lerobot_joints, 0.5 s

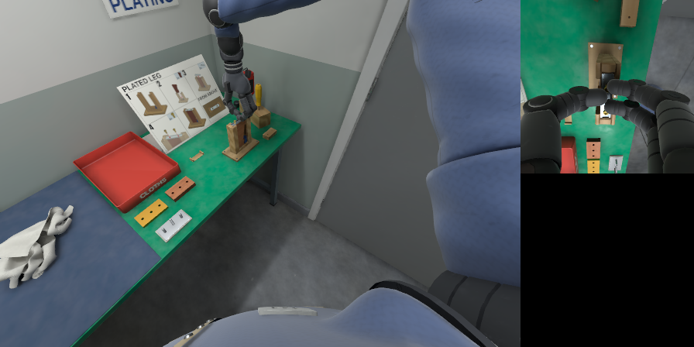R joints 116 18 -119 89 -73 25 -64, 829 -65 161, -4 -4 -100, -74 -67 5, 0, tips 0 -11 158, 15 9 160, -15 7 160. Torso joints 607. Base. Camera 133 -18 619, 64 -12 -76, -18 -98 0
{"j1.pos": 115.7, "j2.pos": 17.8, "j3.pos": -118.9, "j4.pos": 89.2, "j5.pos": -72.8, "j6.pos": 25.5, "j7.pos": -63.8, "grip.pos": 0, "thumb_x.pos": 0.0, "thumb_y.pos": -11.4, "thumb_z.pos": 158.2, "index_x.pos": 15.2, "index_y.pos": 9.1, "index_z.pos": 160.2, "middle_x.pos": -15.2, "middle_y.pos": 6.9, "middle_z.pos": 159.6, "t1.pos": 606.8, "forward.pos": 0.0, "left.pos": 0.0, "turn_left.pos": 0.0}

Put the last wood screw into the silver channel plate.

{"j1.pos": 116.3, "j2.pos": 17.9, "j3.pos": -118.6, "j4.pos": 89.3, "j5.pos": -73.2, "j6.pos": 25.7, "j7.pos": -63.8, "grip.pos": 0, "thumb_x.pos": 0.0, "thumb_y.pos": -10.0, "thumb_z.pos": 157.7, "index_x.pos": 15.2, "index_y.pos": 5.5, "index_z.pos": 158.6, "middle_x.pos": -15.2, "middle_y.pos": 7.4, "middle_z.pos": 158.8, "t1.pos": 606.9, "forward.pos": 0.0, "left.pos": 0.0, "turn_left.pos": 0.0}
